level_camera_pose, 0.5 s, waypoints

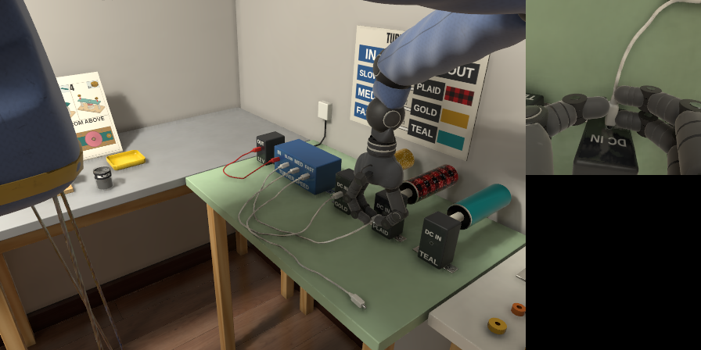R 245 536 814, 0 100 0, -66 0 75, 5, tips 0 -16 158, 15 10 159, -15 13 160. Base. Camera 586, -1 45 89, 100 2 0
R561634453500600500434500575005t500500500i500500500m500500500 B500500500

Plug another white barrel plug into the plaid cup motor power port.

R563634455500600500434500575000t500516490i500487492m500485492
